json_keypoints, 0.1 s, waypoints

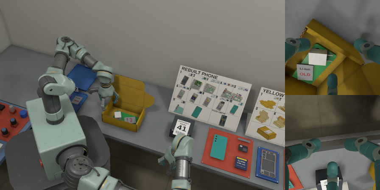R 464 -205 961, 1 26 -97, -22 94 25, 40, tips 0 -28 147, 25 14 146, -24 14 146. L 346 317 912, 1 3 -100, -35 94 2, 73, tips 0 44 147, 39 -23 147, -38 -22 146. Base. Camera -33 -793 2151, 34 62 -71, 90 -43 6
{"right": {"points": [463.3, -236.5, 1077.1, 471.2, -233.6, 953.7, 457.8, -177.1, 968.8], "thumb": [0.0, -27.8, 146.8], "index": [24.5, 14.3, 146.4], "middle": [-24.1, 13.8, 146.3]}, "left": {"points": [343.9, 313.2, 1031.6, 329.4, 360.4, 912.7, 362.0, 273.3, 910.6], "thumb": [0.0, 44.4, 146.9], "index": [38.7, -22.7, 147.1], "middle": [-38.2, -22.2, 146.5]}, "base": [0.0, 0.0, 0.000]}

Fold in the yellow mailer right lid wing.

{"right": {"points": [463.7, -234.7, 1077.3, 471.4, -233.2, 953.9, 458.2, -176.5, 968.3], "thumb": [0.0, -27.9, 146.8], "index": [24.6, 14.3, 146.3], "middle": [-23.8, 14.3, 146.2]}, "left": {"points": [326.6, 331.6, 1032.4, 296.1, 368.6, 912.6, 356.7, 295.9, 912.2], "thumb": [0.0, 45.1, 146.7], "index": [39.2, -22.4, 146.6], "middle": [-39.2, -22.3, 146.4]}, "base": [0.1, 0.1, 0.000]}
